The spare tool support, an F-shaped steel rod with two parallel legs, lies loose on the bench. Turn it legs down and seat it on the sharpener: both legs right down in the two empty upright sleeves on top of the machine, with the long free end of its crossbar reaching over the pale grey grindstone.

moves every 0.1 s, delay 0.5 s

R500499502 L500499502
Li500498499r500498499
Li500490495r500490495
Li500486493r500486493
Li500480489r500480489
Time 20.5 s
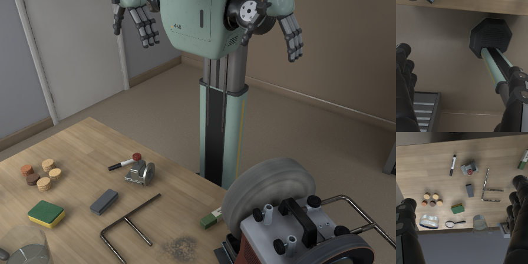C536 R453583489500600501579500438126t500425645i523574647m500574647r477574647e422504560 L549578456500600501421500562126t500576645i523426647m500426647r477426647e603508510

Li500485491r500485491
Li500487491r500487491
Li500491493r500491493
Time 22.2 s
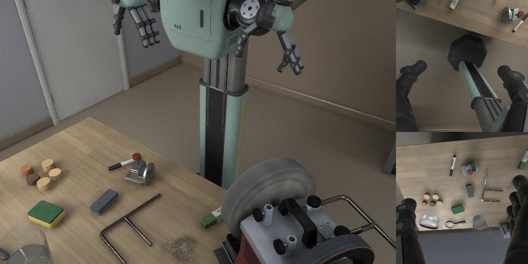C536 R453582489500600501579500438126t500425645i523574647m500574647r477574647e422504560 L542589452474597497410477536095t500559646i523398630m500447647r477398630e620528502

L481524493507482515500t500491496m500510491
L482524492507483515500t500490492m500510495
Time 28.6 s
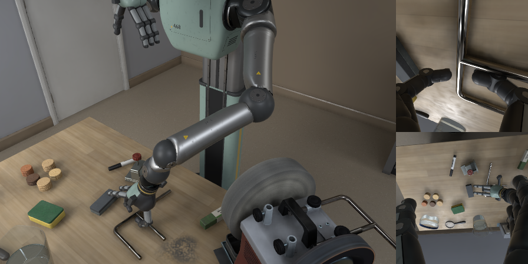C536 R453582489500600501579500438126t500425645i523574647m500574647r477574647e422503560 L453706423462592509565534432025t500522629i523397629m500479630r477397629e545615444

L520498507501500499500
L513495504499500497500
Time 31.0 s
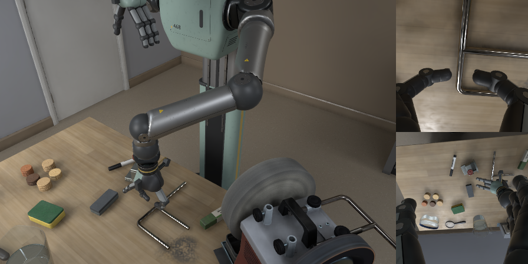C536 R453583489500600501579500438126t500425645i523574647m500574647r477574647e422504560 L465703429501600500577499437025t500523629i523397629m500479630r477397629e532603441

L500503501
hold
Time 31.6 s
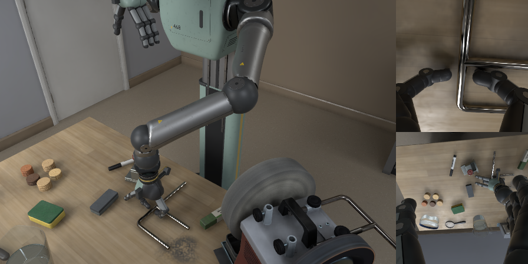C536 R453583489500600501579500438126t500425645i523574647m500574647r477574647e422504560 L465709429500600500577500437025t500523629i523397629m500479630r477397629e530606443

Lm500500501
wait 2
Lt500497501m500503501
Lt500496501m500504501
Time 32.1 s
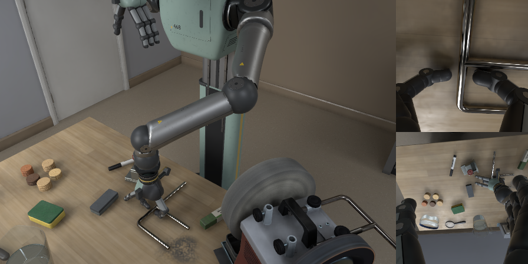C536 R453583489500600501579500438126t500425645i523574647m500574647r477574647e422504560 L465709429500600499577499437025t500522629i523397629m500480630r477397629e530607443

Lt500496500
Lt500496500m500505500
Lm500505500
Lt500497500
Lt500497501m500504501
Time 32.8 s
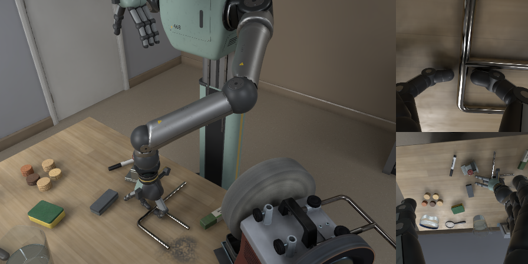C536 R453583489500600501579500438126t500425645i523574647m500574647r477574647e422504560 L465709429500600499577500437018t500519629i523397629m500483630r477397629e530607443

Lt500499499m500503498
Lt500494496i500505504m500511493r500505504
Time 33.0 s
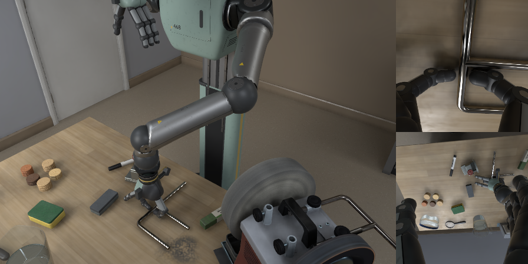C536 R453583489500600501579500438126t500425645i523574647m500574647r477574647e422504560 L465709429500600499577500437013t500517628i523397629m500486630r477397629e530607443

Lt500489492i500506505m500518487r500506505
Lt500487492i500506505m500520486r500506505
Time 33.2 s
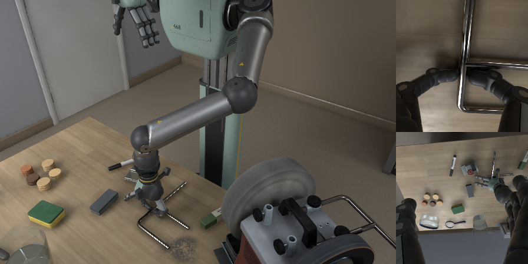C536 R453583489500600501579500438126t500425645i523574647m500574647r477574647e422504560 L465709429500600499577500437010t500516629i523397629m500488630r477397629e530607443

Lt500487493i500506505m500520487r500506505
Lt500487493i500506505r500506505
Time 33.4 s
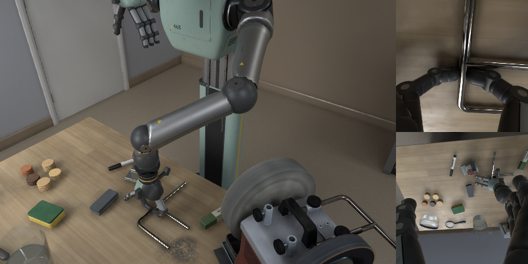C536 R453583489500600501579500438126t500425645i523574647m500574647r477574647e422504560 L465709429500600499577500437008t500515629i523397629m500489630r477397629e530607443

Li500506505r500506505
Li500506505r500506505
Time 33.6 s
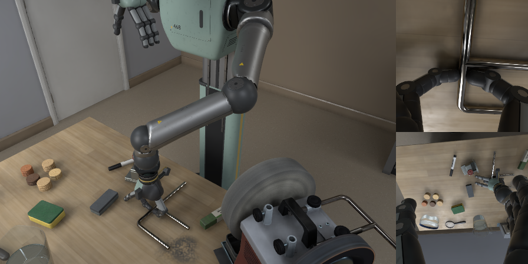C536 R453583489500600501579500438126t500425645i523574647m500574647r477574647e422504560 L464709430500600500577500437006t500514627i523399630m500491629r477399630e530607443

hold
hold
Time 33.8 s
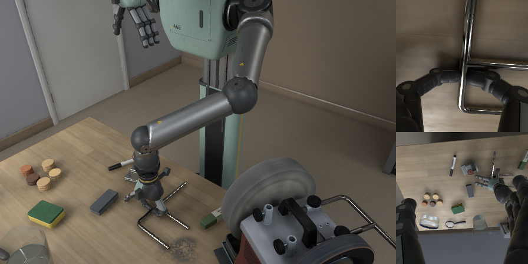C536 R453583489500600501579500438126t500425645i523574647m500574647r477574647e422504560 L464709430499600500577501437005t500514627i523400631m500491629r477400631e530607443

L502499501500500499500t500487492i500506505r500506505
L502497500500500500500
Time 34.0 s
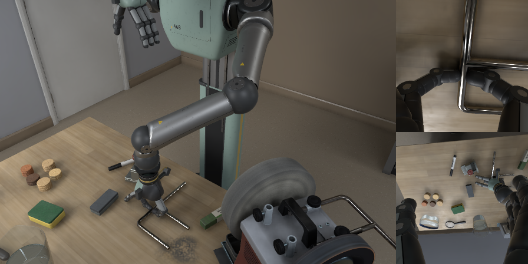C536 R453583489500600501579500438126t500425645i523574647m500574647r477574647e422504560 L464709430499600500577501437005t500514628i523401632m500492629r477401633e530607443

L501494500501499501500t500487492i500506505m500520486r500507505
L500490500502498503500i500508506r500508506
L500485500503498505500
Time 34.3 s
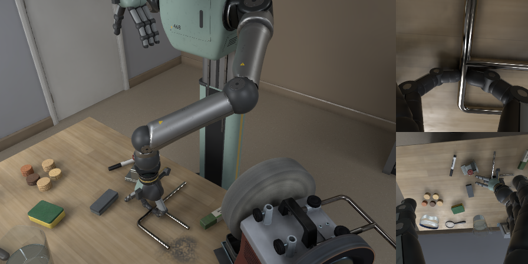C536 R453583489500600501579500438126t500425645i523574647m500574647r477574647e422504560 L464709430499600501577502437005t500514628i523402633m500491629r477402633e531607443

L500481500504497505500r500504503
L499478500504496506500r500501501
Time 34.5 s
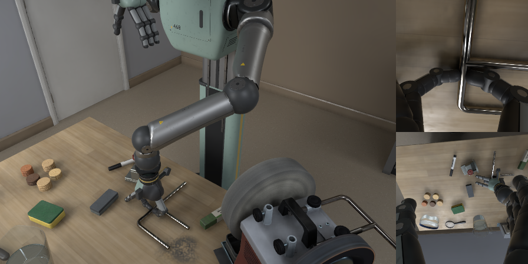C536 R453583489500600501579500438126t500425645i523574647m500574647r477574647e422504560 L465709430498600501577502437004t500513628i523403634m500491630r477403634e531607442

L498476499504495506500
L499475498504494506500
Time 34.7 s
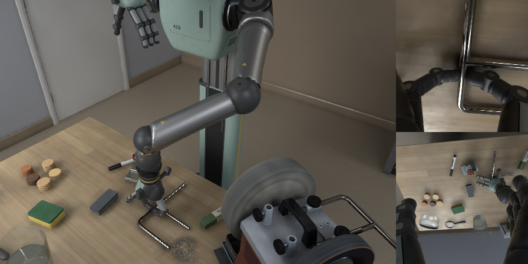C536 R453583489500600501579500438126t500425645i523574647m500574647r477574647e422504560 L465707429496600503578505438004t500513628i523408638m500491630r477409638e533606442

L499475499505492507500
L499477499505492508500
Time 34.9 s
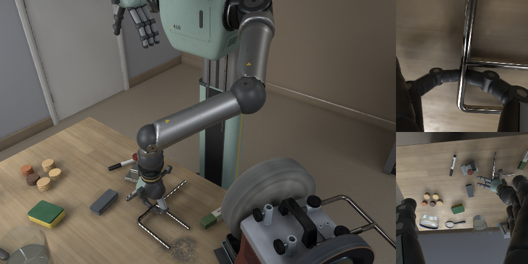C536 R453583489500600501579500438126t500425645i523574647m500574647r477574647e422504560 L465703429492599506579510440004t500513628i523411640m500491630r477411640e537605441

L499479498504492509500
L499481498505491510500
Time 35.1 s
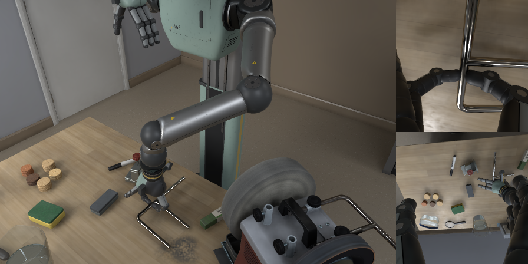C536 R453583489500600501579500438126t500425645i523574647m500574647r477574647e422504560 L464699429487599509581516443005t500513628i523411640m500491630r477412641e541604440

L499484499506491511500
L499485499505492512500
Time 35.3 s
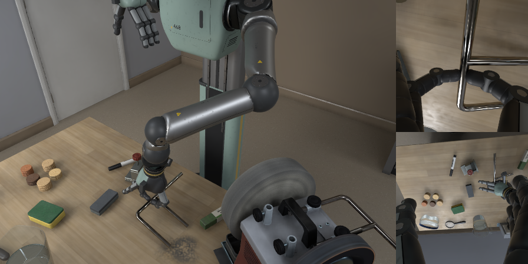C536 R453583489500600501579500438126t500425645i523574647m500574647r477574647e422504560 L464693428481597512583523449005t500514629i523411640m500491630r477412641e545603439

L499487499505492512500
L499488499504492512500
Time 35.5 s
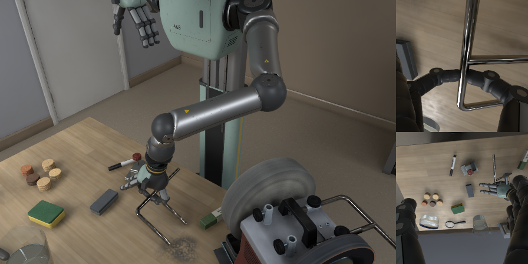C536 R453583489500600501579500438126t500425645i523574647m500574647r477574647e422504560 L463688427471595514584532457005t500514629i523411640m500491630r477412641e551602439

L499489499504492513500
L499490498504492513500
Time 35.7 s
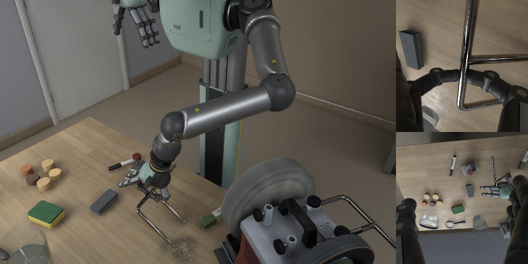C536 R453583489500600501579500438126t500425645i523574647m500574647r477574647e422504560 L463686427464592516584539463005t500514629i523411640m500491630r477412641e557603439

L499491498503491513500
L499491499502491513500
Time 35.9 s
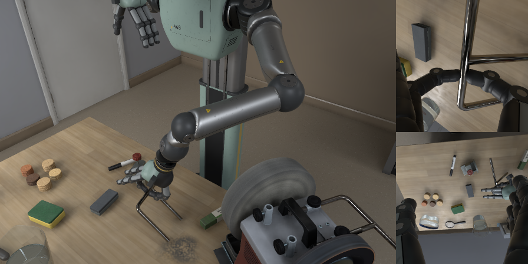C536 R453583489500600501579500438126t500425645i523574647m500574647r477574647e422504560 L462683426455588516582548469005t500514629i523411640m500491630r477412641e563604440

L500491499502491513500
L500489498502491512500
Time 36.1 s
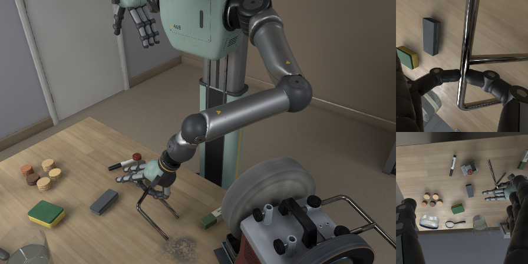C536 R453583489500600501579500438126t500425645i523574647m500574647r477574647e422504560 L462681426446582516579557476005t500514629i523411640m500491630r477412641e568605442

L502485498502492511500
L504478498501493510500e519494507
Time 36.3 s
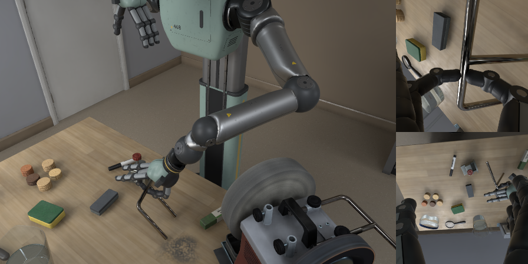C536 R453583489500600501579500438126t500425645i523574647m500574647r477574647e422504560 L461679425435575513573567484005t500514629i523411640m500491630r477412641e574606444

L507471497500493508500e519489505
L510463497500494507500e520485505
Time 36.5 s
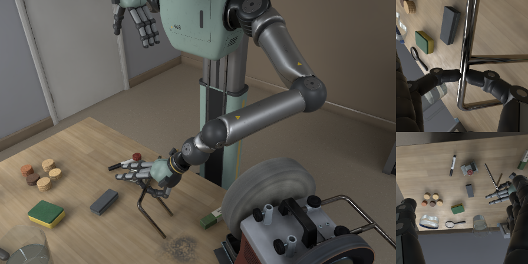C536 R453583489500600501579500438126t500425645i523574647m500574647r477574647e422504560 L461677424427568510567574490005t500514629i523411640m500491630r477412641e579607446

L513457497500495505500e520482505
L514451495500496504500e520478505
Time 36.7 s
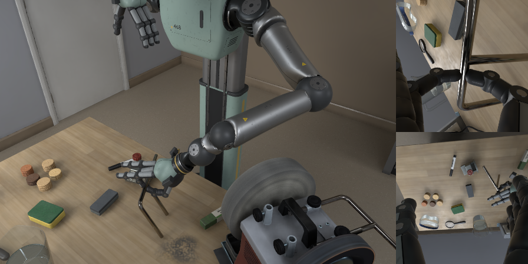C536 R453583489500600501579500438126t500425645i523574647m500574647r477574647e422504560 L461674424423563507563578494005t500514629i523411640m500492630r477412641e584608449

L514449495500496504500e519476505
L515448494500496504500
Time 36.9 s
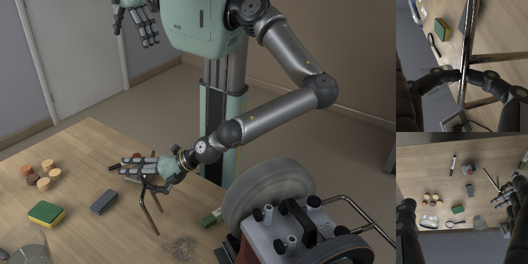C536 R453583489500600501579500438126t500425645i523574647m500574647r477574647e422504560 L462668422418558503558582498005t500514629i523411640m500492630r477412641e589605450

L517450494500497504500
L519451492500496504500
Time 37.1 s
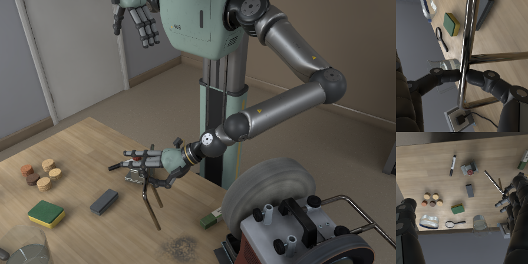C536 R453583489500600501579500438126t500425645i523574647m500574647r477574647e422504560 L465659421416554499554584500005t500514629i523411640m500492630r477412641e594601451

L521451491500496504500
L523453489500496504500
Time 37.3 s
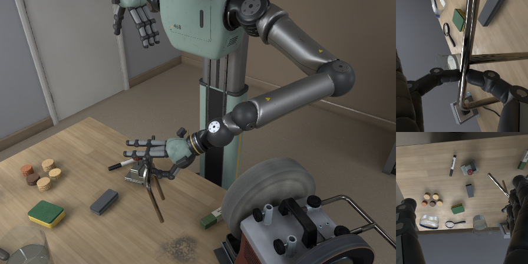C536 R453583489500600501579500438126t500425645i523574647m500574647r477574647e421504560 L468648420414552497552586502005t500514629i523411640m500492630r477412641e598595453

L524454488500496504500
L525454487500496504500
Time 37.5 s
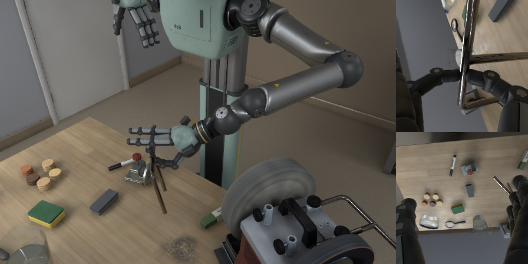C536 R453583489500600501579500438126t500425645i523574647m500574647r477574647e421504560 L472638418413549494549587503005t500514629i523411640m500492630r477412641e603590455

L527456486500496504500
L529459484500496504500t500486489
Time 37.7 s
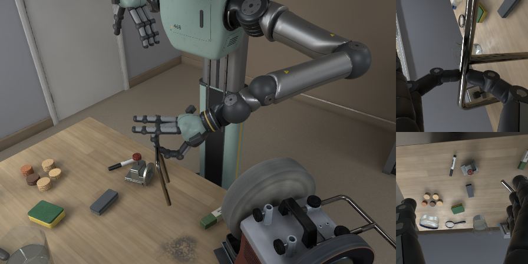C536 R453583489500600501579500438126t500425645i523574647m500574647r477574647e421504560 L477627415412546491546589505005t500514629i523411640m500492630r477412641e607584457

L530463483500496503500
L532470481500496503500
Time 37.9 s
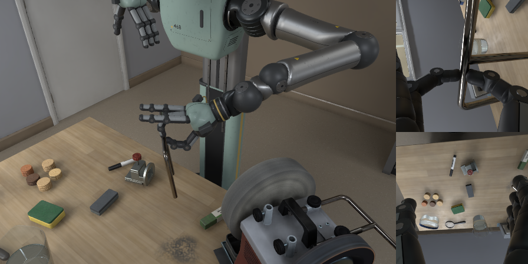C536 R453583489500600501579500438126t500425645i523574647m500574647r477574647e421504560 L482617412411544488543590507005t500514629i523411640m500492630r477412641e612578461

L534476479500496504500
L537485476500497503500e507494511
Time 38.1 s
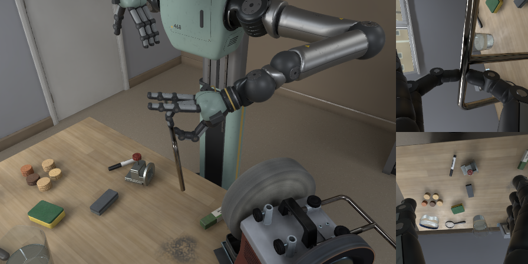C536 R453583489500600501579500438126t500425645i523574647m500574647r477574647e421504560 L488608409410541486540591508005t500514629i523411640m500492630r477412641e615573465

L540490473500497503500
L541495472500497503500
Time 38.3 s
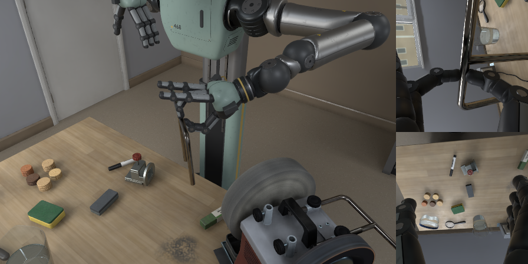C536 R453583489500600501579500438126t500425645i523574647m500574647r477574647e421504560 L496598403409538482537592509005t500514629i523411640m500491630r477412641e618568469

L542498472500497503500
L541500473500497503500
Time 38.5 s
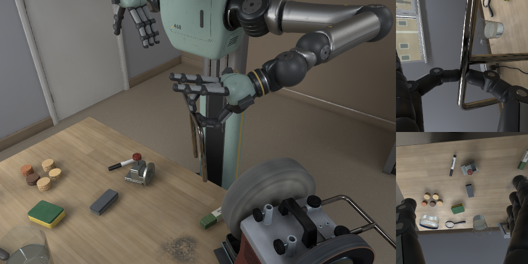C536 R453583489500600501579500438126t500425645i523574647m500574647r477574647e421504560 L502595399409536480535593511005t500514629i523411640m500491630r477412641e620565472

L539501474500497502500
L533503477500497502500
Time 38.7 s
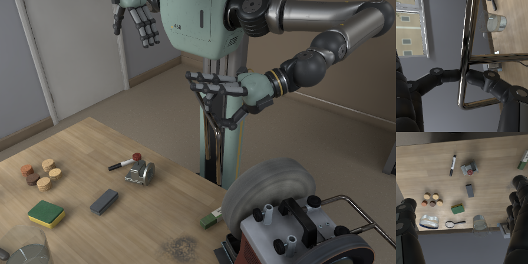C536 R453583489500600501579500438126t500425645i523574647m500574647r477574647e421504560 L511593393409534478532594511005t500514629i523411640m500491630r477412641e622564475

L529505479500497502500
L523507483
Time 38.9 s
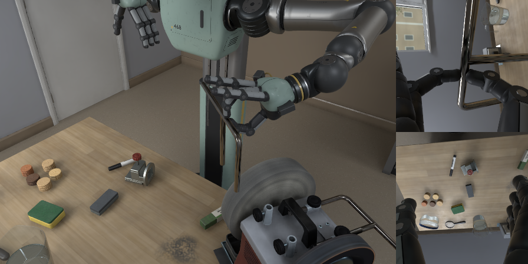C536 R453583489500600501579500438126t500425645i523574647m500574647r477574647e421504560 L520593386408532476530595512005t500514629i523411640m500491630r477412641e622563476

L518508486500499501500
L513507490
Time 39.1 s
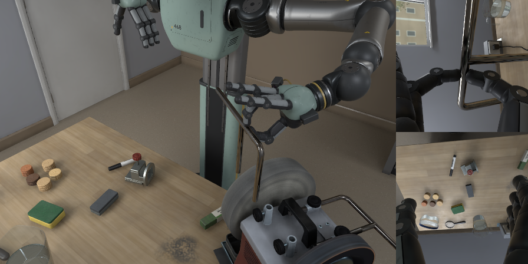C536 R453583489500600501579500438126t500425645i523574647m500574647r477574647e421504561 L529593380408530474528595513005t500514629i523411640m500491630r477412641e622564476

L509506494500499500500
L504504498
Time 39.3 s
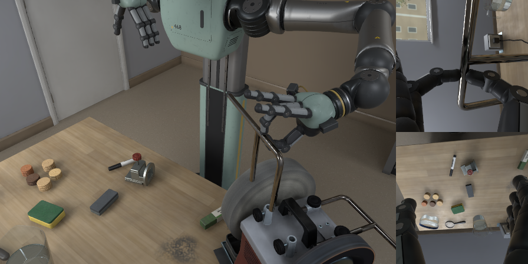C536 R453583489500600501579500438126t500425645i523574647m500574647r477574647e421504561 L536595374408528472526596513005t500514629i523411640m500491630r477412641e622565475

L503501499
hold
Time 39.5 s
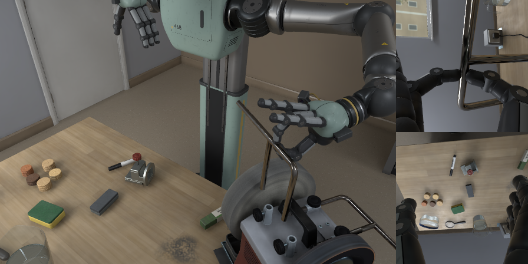C536 R453583489500600501579500438126t500425645i523574647m500574647r477574647e421504561 L540597371408528472525596513005t500514629i523411640m500491630r477412641e621566473

L500498502
hold
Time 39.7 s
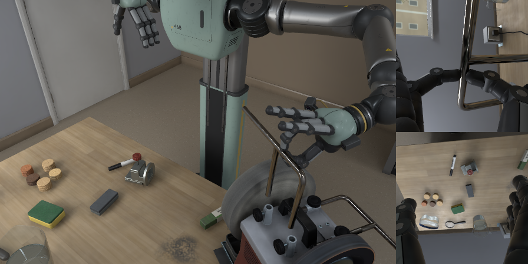C536 R453583489500600501579500438126t500425645i523574647m500574647r477574647e421504561 L542599369408528471525596514005t500514629i523411640m500491630r477412641e620567472

hold
hold
